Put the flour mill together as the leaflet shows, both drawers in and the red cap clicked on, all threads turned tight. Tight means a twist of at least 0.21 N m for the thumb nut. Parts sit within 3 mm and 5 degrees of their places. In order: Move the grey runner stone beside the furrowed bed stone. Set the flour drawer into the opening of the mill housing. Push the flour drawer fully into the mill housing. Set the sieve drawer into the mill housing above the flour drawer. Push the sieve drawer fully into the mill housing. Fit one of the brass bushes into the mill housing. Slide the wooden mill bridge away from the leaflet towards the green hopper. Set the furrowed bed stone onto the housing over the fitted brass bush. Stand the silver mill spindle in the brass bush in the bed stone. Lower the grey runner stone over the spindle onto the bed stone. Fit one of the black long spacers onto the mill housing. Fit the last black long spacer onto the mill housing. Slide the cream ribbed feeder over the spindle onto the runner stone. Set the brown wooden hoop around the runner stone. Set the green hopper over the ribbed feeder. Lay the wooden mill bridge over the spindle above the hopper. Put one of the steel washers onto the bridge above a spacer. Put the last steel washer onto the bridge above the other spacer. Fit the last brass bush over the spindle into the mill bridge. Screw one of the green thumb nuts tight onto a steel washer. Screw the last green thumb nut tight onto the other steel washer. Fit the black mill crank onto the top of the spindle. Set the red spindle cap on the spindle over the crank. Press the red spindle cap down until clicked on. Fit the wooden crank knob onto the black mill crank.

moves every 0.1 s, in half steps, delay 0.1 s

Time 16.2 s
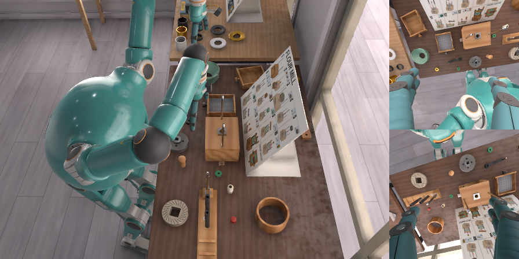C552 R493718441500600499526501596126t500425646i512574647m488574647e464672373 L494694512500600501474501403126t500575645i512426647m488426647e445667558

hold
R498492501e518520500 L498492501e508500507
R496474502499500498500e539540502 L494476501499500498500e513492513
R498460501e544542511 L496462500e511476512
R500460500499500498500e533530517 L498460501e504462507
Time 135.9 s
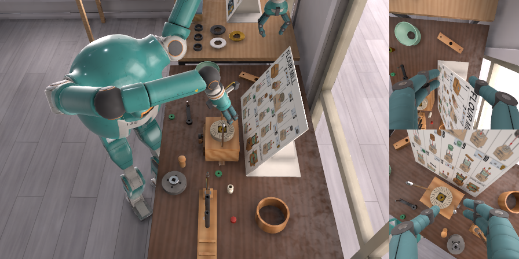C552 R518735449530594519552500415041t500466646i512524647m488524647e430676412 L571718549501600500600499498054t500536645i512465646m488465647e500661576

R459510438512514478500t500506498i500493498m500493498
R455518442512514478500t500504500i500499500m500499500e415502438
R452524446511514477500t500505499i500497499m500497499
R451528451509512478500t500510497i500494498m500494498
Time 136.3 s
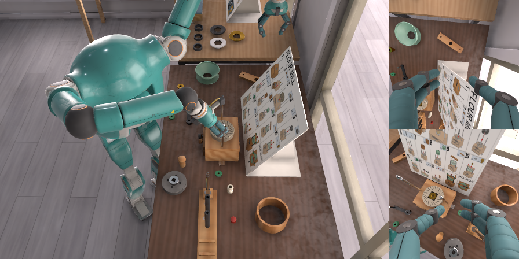C552 R510737436547585523543500410028t500474645i512520646m488520646e412676397 L571718549501600500600499498054t500536645i512465646m488465647e500661575

R450530454509512478500t500501500i500501500m500501500
R449534456509514478500t500499501i500503501m500504501
R448536459509514478500
R450538463509514478500i500503501
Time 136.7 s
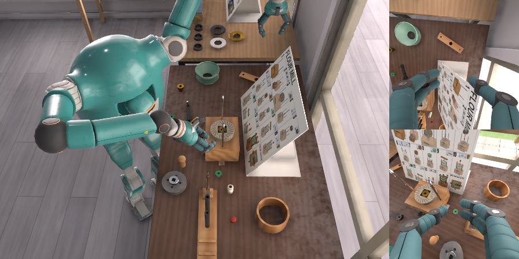C552 R500742426562575522534500406021t500479644i512518645m488518646e394679387 L571718549501600500600499498054t500536645i512465646m488465647e500661575

R450540467507512478500e431544470
R452540473505510479500e428578460
R453544470505512479500
R452548468504512478500
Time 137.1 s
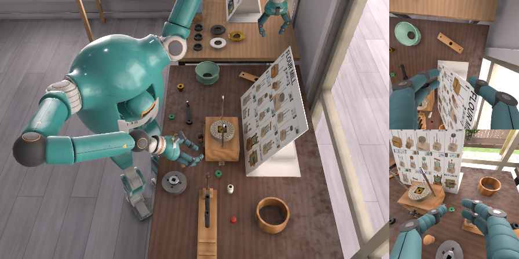C552 R489751418577561519524500403027t500477645i512522647m488522647e378688381 L571718549501600500600499498054t500536645i512465646m488465647e500661575

R456542471503512476500
R458550474503514476500
R463552476502514477500
R469558478502512477500
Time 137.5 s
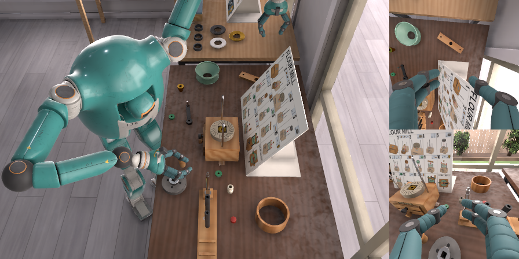C552 R480759412587548514516500401028t500477645i512522647m488522647e361713377 L571717549501600500600499498054t500536645i512465646m488465647e500661575

R480564483503510479500
R494570488501510479500e460636540
R510570488499510480500e475646553
R525568492500510482500e494646564
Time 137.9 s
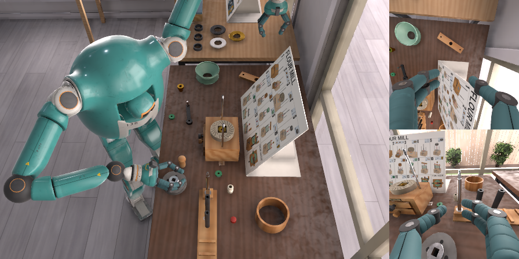C552 R475773408595531506506500400028t500477645i512522647m488522647e349740382 L571718549501600500600499498054t500536645i512465646m488465647e500661575

R538564496501510484500e515630564
R548552498500508487500e531602556
R547544499500506491500e537574542
R538530499
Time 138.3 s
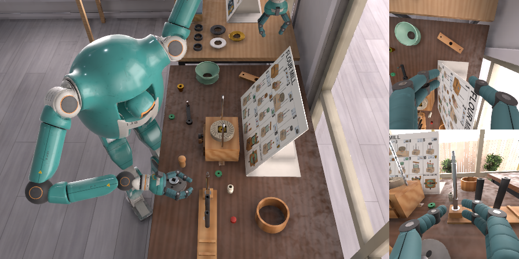C552 R482787406598520499499500400028t500477645i512522647m488522647e351767395 L571718549501600500600499498054t500536645i512465646m488465647e500661575

R525520501
R512508501499500498500
hold
hold
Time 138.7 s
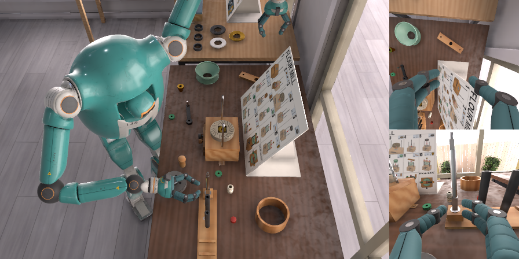C552 R488791406598517498498499400028t500477645i512522647m488522647e357773399 L571718549501600500600499498054t500536645i512465646m488465647e500661575

hold
R513504500501504502500
R529506499501506502500
R535506498
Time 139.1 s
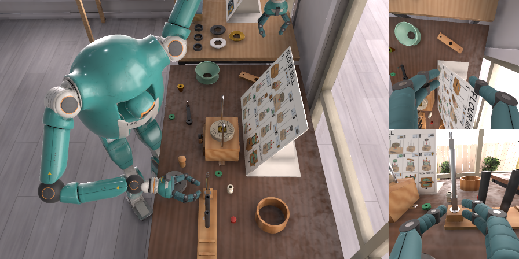C552 R489792406598518497497500400028t500477645i512522647m488522647e358774399 L571718549501600500600499498054t500536645i512465646m488465647e500661575

R534506496
R527506500
R521504501
hold
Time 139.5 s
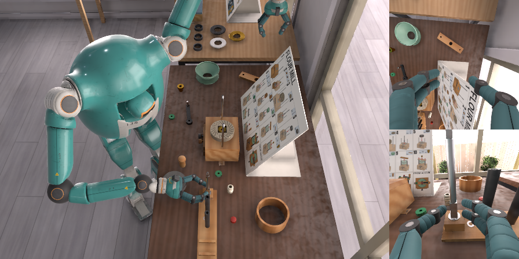C552 R496793406598518495495500400028t500477645i512522647m488522647e365776400 L571718549501600500600499498054t500536645i512465646m488465647e500661575

hold
Rt500503500i500496500m500496500
Rt500504500i500495500m500495500
Rt500504500i500495500m500495500
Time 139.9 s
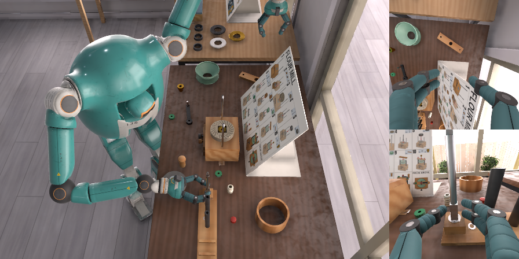C552 R497793406598518495495500400025t500479645i512520647m488520647e366776400 L571718549501600500600499498054t500536645i512465646m488465647e500661575

Rt500504500i500495500m500495500
Rt500504500i500495500m500495500
Rt500504500i500495500m500495500
Rt500504500i500495500m500495500
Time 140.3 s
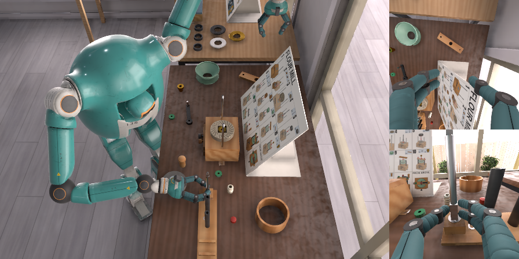C552 R497793406598518495495500400014t500484645i512514647m488514647e366776400 L571718549501600500600499498054t500536645i512465646m488465647e500661575

Rt500504501i500499500m500496500
Rt500508497i500493497m500493497
Rt500517491i500486493m500486493
Rt500520489i500483492m500484492
Rt500517491i500486494m500486494
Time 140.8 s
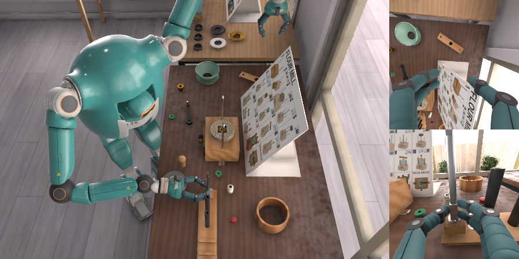C552 R497793406598518495495500400009t500486645i512512646m488512647e366776400 L571718549501600500600499498054t500536645i512465646m488465647e500661575

Rt500519491i500484494m500484494
Rt500520490i500483493m500483493
hold
R500496500 L498500496
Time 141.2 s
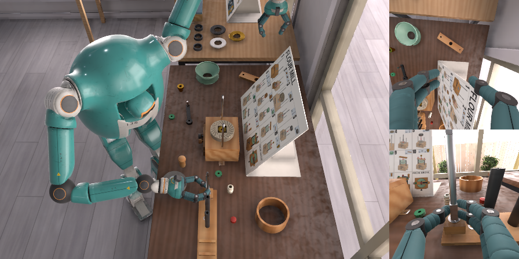C552 R497793406598518495495500400008t500487645i512512646m488512647e366776400 L571718549501600500600499498054t500536645i512465646m488465647e500661575

R500482500 L489500483500502500500e499504507
R498464501t500519491i500484493m500484493 L476500465500508500500e499512516
R487454505500496500500 L460498444500520500500e506524526
R471448510500488500500 L450498424500532500500e520538530
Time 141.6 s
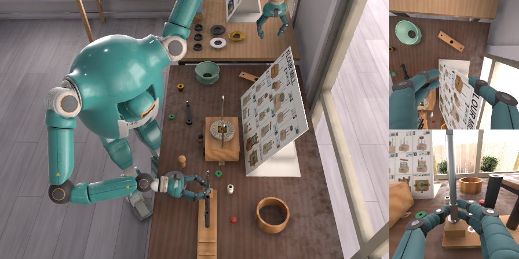C552 R497789406598518495495500400008t500487645i512512646m488512647e366774398 L568718545501600500600499496054t500536645i512465646m488465647e500662577

R451436509500470500500 L443496414500544500500e536546527
R435430504500452500500 L442496413501552502500e540538509
R430422486500442500500 L442494413501556502500e541524493
R433418469502438499500 L441496411500558500500e542518481
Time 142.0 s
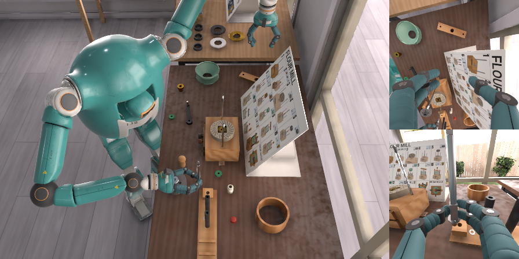C552 R488776408597518516516499401008t500486645i512512646m488512647e358753385 L557717528501600500594499466054t500536645i512465646m488465647e506670582

R442414448502438499500e507350470 L441496411498558501500e546516472
R452426437501440502500 L442498413501558502500e559522461
R470450437499452503500 L449496421501552502500e550512457
R485472440501466502500 L453498430499548503500e527492455
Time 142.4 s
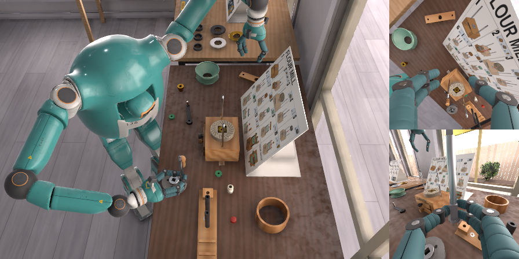C552 R475759400581517557558500418008t500487645i512512646m488512647e358722377 L544716508502600501570499429054t500536645i512465646m488465647e517674576

R495488451500476500500 L453500430498548501500e498464452
R500496460499484498500 L446498420498552501500e482444442
R502504472500492500500 L443498414498552501500
R502506486 L444502412498548501500e488456428
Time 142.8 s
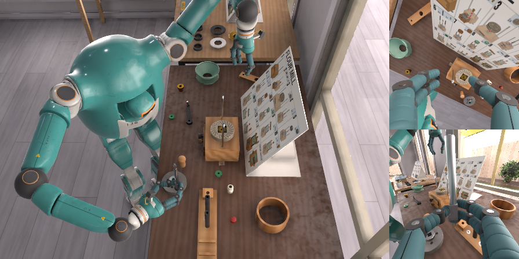C552 R473756389568517571572500431008t500487645i512512646m488512647e368721376 L534715492501600501539500408054t500536645i512465646m488465647e518667564

L447506417498542501500e502476429
L455512429498532501500e509490437
L465514444498522501500e510500450
L477514463498512501500e512506467
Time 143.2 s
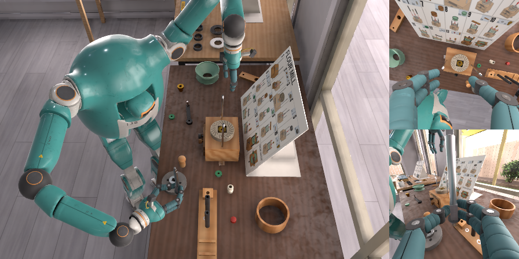C552 R473757387567518572573500432008t500487645i512512646m488512647e370721376 L522717475501600501508501400054t500536645i512465646m488465647e517660549

L486512478e511508481
L493508490
hold
hold
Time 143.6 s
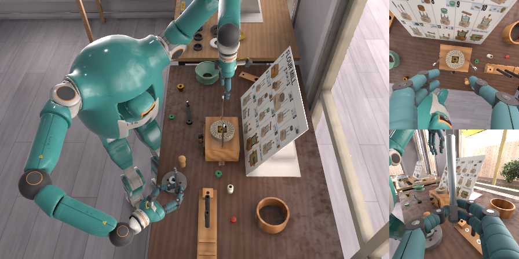C552 R473757388567518572573500432008t500487645i512512646m488512647e369722376 L519719469501600501503501400054t500536645i512465646m488465647e519662543

hold
Rt500518491i500485494 B500500502
B500499508
B501497518
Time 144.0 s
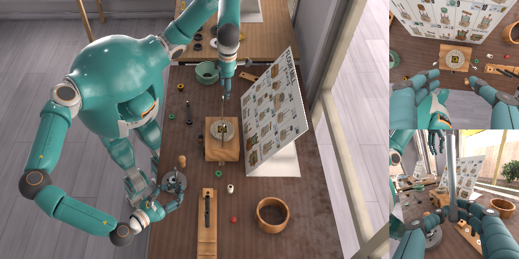C552 R473757388567518572573500432008t500486645i512512646m488512647e370721376 L519719470501600500503500400054t500536645i512465646m488465647e519661544

B501495529
B502494540
B502493549
B503492558
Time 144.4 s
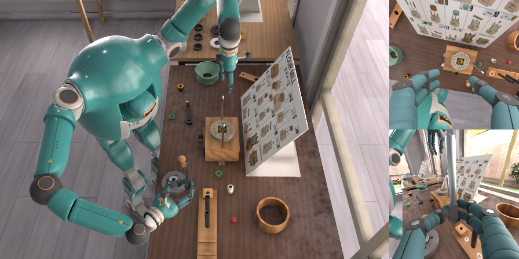C552 R483757393559518578580500440008t500486645i512512647m488512647e379722372 L520719479501600500513500401054t500536645i512465646m488465647e514662551

B503491564
B503491570
B504490574
B504489577
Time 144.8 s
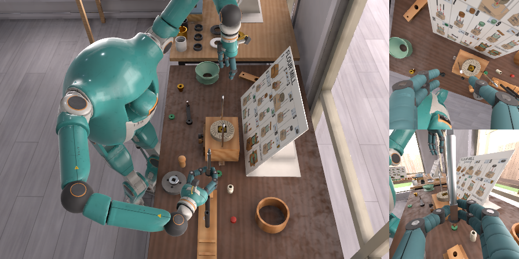C552 R500757404545518588589500454008t500487645i512512647m488512647e404722365 L522719495501600501530500405054t500536645i512465646m488465647e502662567

B504489578
B504490579
B503490577
B503490572
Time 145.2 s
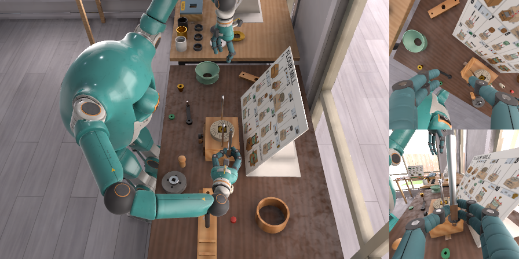C552 R521757427520518596598500480008t500487645i512512647m488512647e435722363 L518719520501600501554500416054t500536645i512465646m488465647e483662583

B503490568
B503491562
B503493555
B502494545
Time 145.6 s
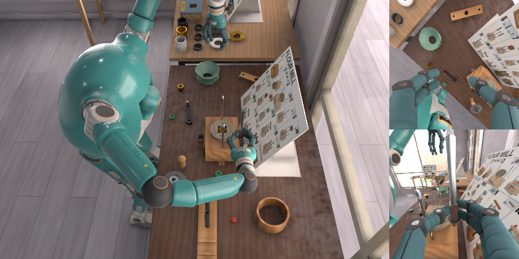C552 R533757447500518598600500500008t500487645i512512647m488512647e462722368 L511719538501600501570500429054t500536645i512465646m488465647e463662592

B501495536
B501496526
B501498516
hold
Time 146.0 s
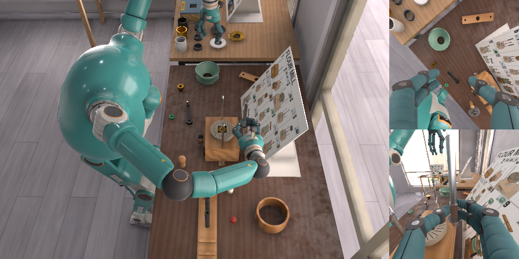C552 R537757458491518598600500510008t500487645i512512647m488512647e476722373 L506719546501600501577500436054t500536645i512465646m488465647e451662596

hold
hold
hold
hold
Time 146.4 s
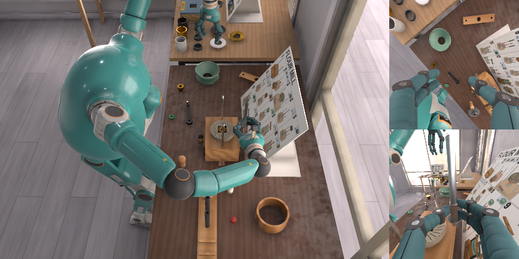C552 R537757459490518598600500510008t500487645i512512647m488512647e478721373 L506719547501600501577500436054t500536645i512465646m488465647e450662596

hold
R500480500
R497454499
R497426499500502500500
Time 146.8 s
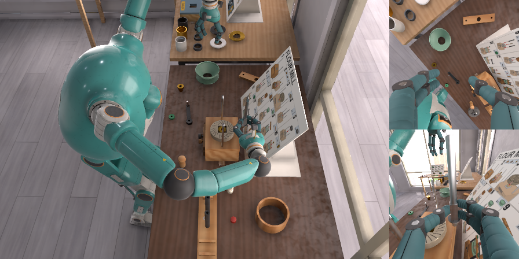C552 R537754458490518598600500510008t500487645i512512647m488512647e477721373 L506719547500600501577500436054t500536645i512465646m488465647e450662596

R496408497500504500500
R493396495500506500500e476432483
R491394491500506500500e477420489
R487394488500506500500e471416492
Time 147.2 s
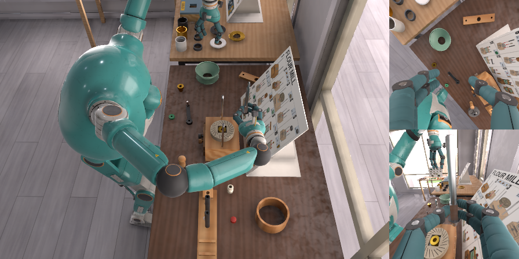C552 R536734458494518598600500506008t500487645i512512647m488512647e474710370 L506719547500600501577500436054t500536645i512465646m488465647e450662596

R485394488502506499500e465408493
R478398482503508501500e456408498 Le500500500
R468408480501508502500e446414496
R449456483500506500500e441454481
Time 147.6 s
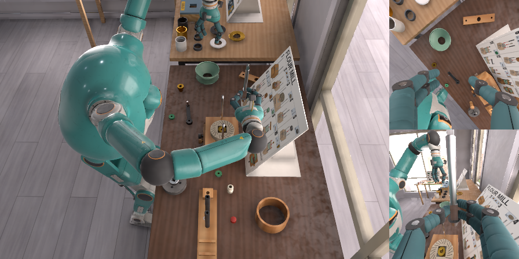C552 R533711454499517598600500501008t500487645i512512647m488512647e466690369 L506719547500600501577500436054t500536645i512465646m488465647e450661596

R437508491500506500500e440496465
R446558505500506500500e460516471
R463586519
R477598530500502500500
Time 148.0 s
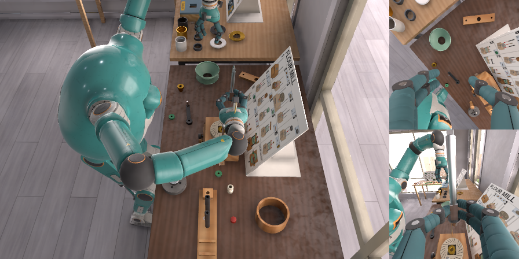C552 R521716454504518598600500496008t500487645i512512647m488512647e454686363 L506719547501600501577500436054t500536645i512465646m488465647e450661596

R483600533
R488600533
R493600530
R497602529
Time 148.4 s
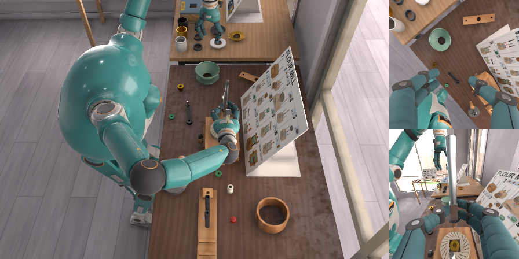C552 R518738461504517598600500495008t500487645i512512647m488512647e459693363 L506719547501600501577500436054t500536645i512465646m488465647e450661596

R499602525
R500590518e537546515
R503576510e530538514
R500558504e522530512
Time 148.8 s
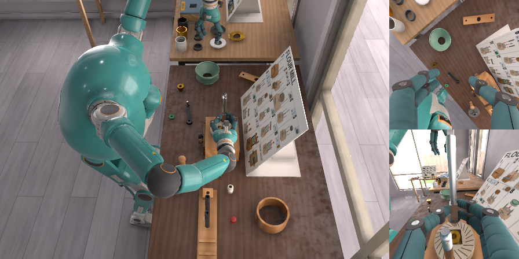C552 R517759465504517598600500496008t500487645i512512647m488512647e468704366 L506719547501600501577500436054t500536645i512465646m488465647e450661596

R501536502
R500516500
hold
hold
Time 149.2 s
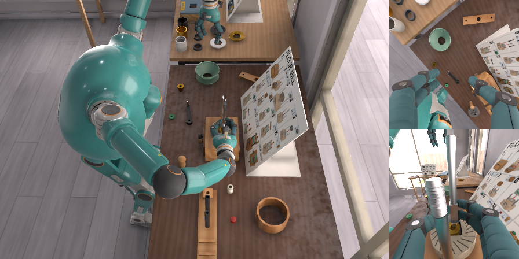C552 R517766466504517598600500496008t500487645i512512647m488512647e471709368 L506719547501600501577500436054t500536645i512465646m488465647e450661596

R495506503501502497500
R490514503500502496500
R494516501501500497500
R498512501
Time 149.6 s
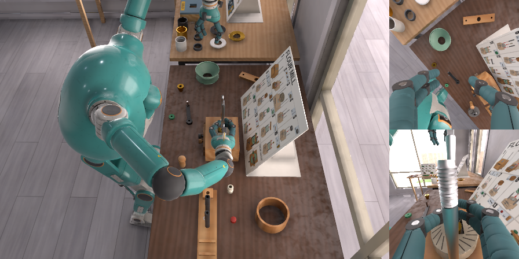C552 R516768466505517598600498495008t500487645i512512647m488512647e471710368 L506719547501600501577500436054t500536645i512465646m488465647e450661596

R500512500
R500510500
R500508500
hold
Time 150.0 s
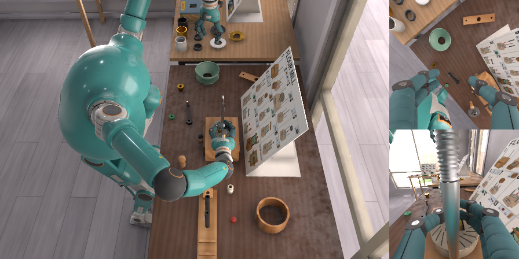C552 R516770466505517599600498495008t500487645i512512647m488512647e472712368 L506719547501600501577500436054t500536645i512465646m488465647e450661596

hold
hold
R500506500
R500512500
R500514500
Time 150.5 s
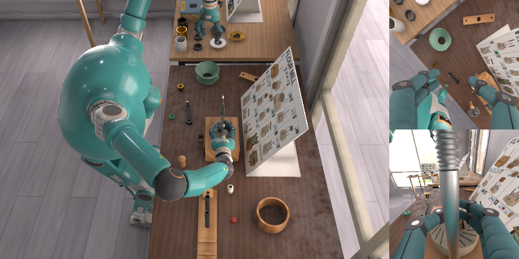C552 R516771466505517598600498495008t500487645i512512647m488512647e472712368 L506719547501600501577500436054t500536645i512465646m488465647e450661596

R500510500
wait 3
R500500500t500513495i500488495m500488495
Rt500505498i500496498m500496498
Rt500499500i500501500m500501500
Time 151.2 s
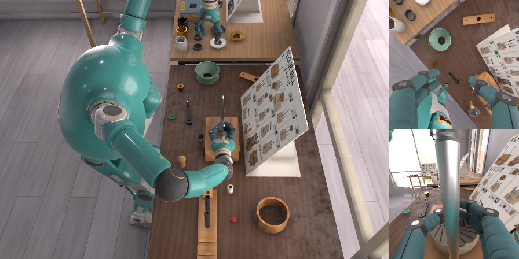C552 R516773466505516599600498495009t500486645i512512647m488512647e472714368 L506719547501600501577500436054t500536645i512465646m488465647e450661596

Rt500498500i500502500m500502500
Rt500497500i500503500m500503500
Rt500496500i500504500m500504500
Rt500492500i500508500m500508500
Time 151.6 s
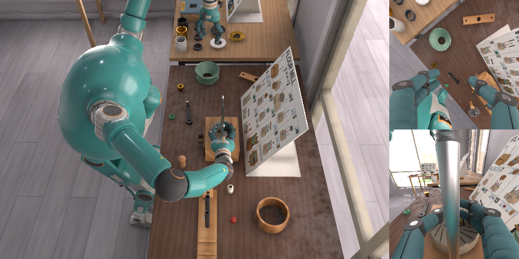C552 R516773466505517599600498495014t500483645i512515647m488515647e472714368 L506719547501600501577500436054t500536645i512465646m488465647e450661596

Rt500495500
hold
hold
hold
Rt500499501
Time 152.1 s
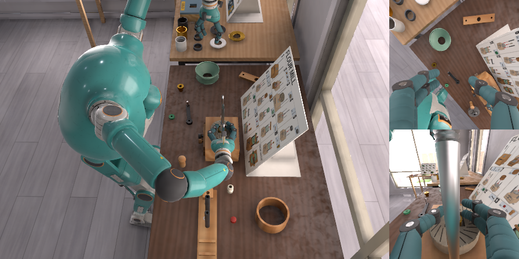C552 R516773466505517599600498495028t500477646i512522647m488522647e472714368 L506719547501600501577500436054t500536645i512465646m488465647e450661596

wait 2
R498496479 L500500500500510500500
R497490459t500497500i500503500m500503500 L500500500500522500500
R498472452t500488500i500511500m500512500 L498498501497532499500
R498454461497502499500t500480500i500519500m500520500 L498498501497536499500
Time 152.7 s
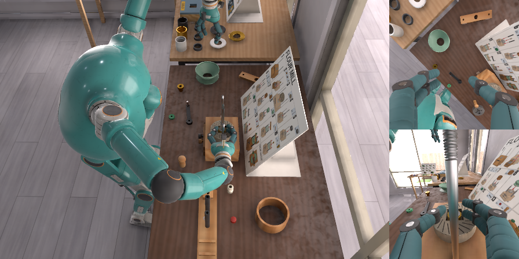C552 R515771461505517598600499495032t500475646i512524647m488524647e470712367 L506719547501600501570500428054t500536645i512465646m488465647e451662596

R496440479496504500500t500475500i500525500m500525500 L498500501500528500500
R496434493494504501500t500473499i500527499m500527499 L500500500500518500500
R497430499489506501500t500478499i500526499m500525499 L500500500500510500500
R497428499486508503500t500485499m500517499
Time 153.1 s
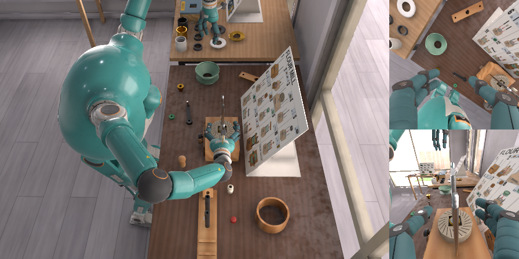C552 R515758456508521597600498492089t500446646i512552647m488552647e462703362 L506719547501600500555500417054t500536645i512465646m488465647e451663598

R496426497483510502500t500489500
R496430497483512502500
R496438497484512504500t500497500e458452497
R498446496486510503500t500501500e465452502
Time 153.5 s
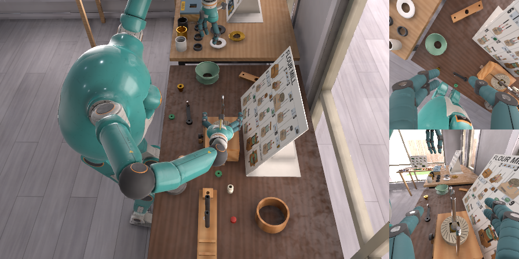C552 R515743456516533593599498484116t500432646i512565647m488565646e453692360 L506719547501600500554500416054t500536645i512465646m488465647e451663598

R498452496486508503500e473452509
R497460499488506504500e480442517
R497470499490506503500e485440523
R499476498492504502500e488454520
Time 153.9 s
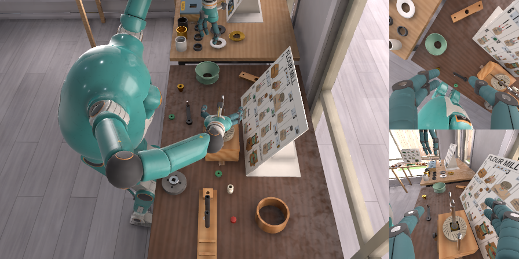C552 R515733455521542588597499478114t500434646i512565647m488565646e446681362 L506719547501600500555500416054t500536645i512465646m488465647e451663598

R501488497496502500500e494478510
hold
hold
hold
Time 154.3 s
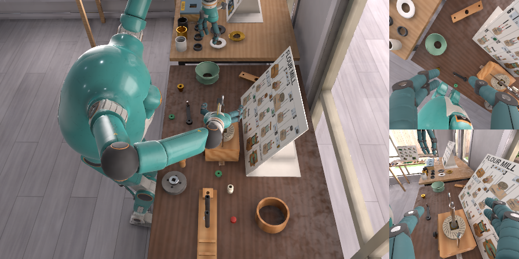C552 R515731454522545587597498476114t500434646i512565647m488565646e445675364 L506719547501600500555500416054t500536645i512465646m488465647e451663598

hold
R497500499495490489500
R494502496490476476500e505516493
R492506493484464463500e507528487
R490510489480456456500e510530488
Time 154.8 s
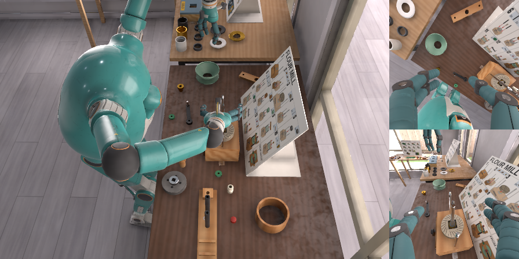C552 R514731454518546587598489485114t500434646i512565647m488565646e445676364 L506719547501600500555500416054t500536645i512465646m488465647e451663598

R487510488481452454500e512522494
R485512488483450453500
R485514488485448452500
R483516488487446453500
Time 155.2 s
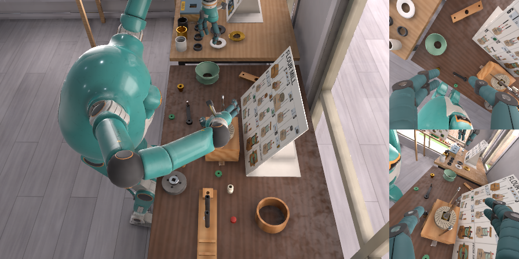C552 R511733451505554584587456523114t500434646i512565646m488565646e447681362 L506719547501600500555500416054t500536645i512465646m488465647e451663598

R482516487488444454500
R479518486491444455500
R479520486494444456500
R478522484494442458500
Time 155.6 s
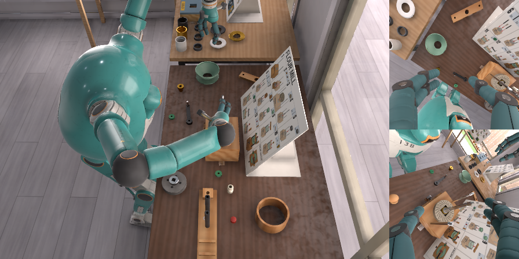C552 R507737448492562578551435557114t500434646i512565646m488565646e450682363 L506719547501600500555500416054t500536645i512465646m488465647e451663598

R477522485495442460500
R477522485497442459500e513500507
R476524483498440461500
R476526483501438462500
